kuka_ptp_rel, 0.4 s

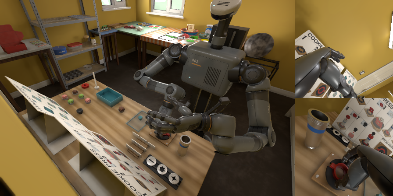R joints 36 41 -61 132 17 -93 75, 456 -22 36, -2 3 -100, 100 9 -1, 53, tips 17 10 124, 27 80 125, 6 80 125, -14 42 57. L joints 25 34 -12 103 -86 27 -129, 592 35 333, 7 -98 17, -100 -7 -1, 96, tips 17 13 122, 29 -106 123, 6 -107 125, -18 -107 121. Torso joints 573. Base. Camera 893 229 647, -60 -51 -62, -66 75 2

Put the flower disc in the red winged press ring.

R: PTP_REL {A1 2.65, A2 0.07, A3 2.93, A4 2.44, A5 4.27, A6 -3.87, A7 -0.21}
R: GRIP(85.9)
R: SET_thumb({thumb_x -0.1, thumb_y -14.4, thumb_z 0.1})
R: SET_index({index_x 1.5, index_y 17.0, index_z 0.1})
R: SET_middle({middle_x 0.0, middle_y 18.1, middle_z 0.0})
R: SET_ring({ring_x -0.2, ring_y -1.6, ring_z 7.4})
L: PTP_REL {A1 -0.03, A2 -0.03, A3 -0.01, A4 -0.01, A5 0.01, A6 -0.01, A7 -0.06}
